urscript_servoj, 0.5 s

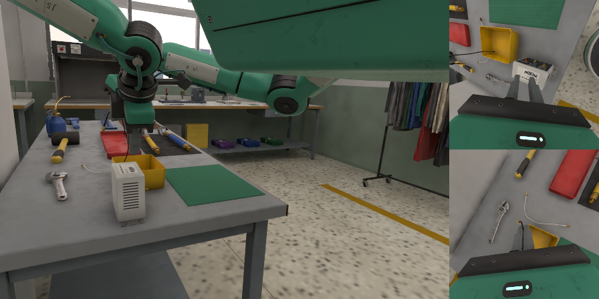R joints 54 9 -53 75 -146 74 23, 758 14 185, 48 24 -84, 44 -90 0, 1. L joints 94 23 -122 120 -136 66 13, 513 47 157, 48 -9 -88, -86 17 -48, 20. Torso joints 746. Base. Camera -74 249 296, 78 -58 -23, -59 -81 5
servoj([0.9480, 0.1531, -0.9208, 1.3083, -2.5459, 1.2974, 0.3928]) # right
rq_move(253) # right
servoj([1.6322, 0.4003, -2.1206, 2.0998, -2.3670, 1.1494, 0.2272]) # left
rq_move(208) # left
set_torso([0.746])
set_base([0.000, 0.000, 0.0000])

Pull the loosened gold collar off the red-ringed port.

servoj([0.8047, 0.2700, -0.9483, 1.5120, -2.6028, 1.2911, 0.4751]) # right
rq_move(255) # right
servoj([1.6322, 0.4004, -2.1205, 2.0982, -2.3659, 1.1484, 0.2257]) # left
set_base([0.000, 0.000, -0.0004])
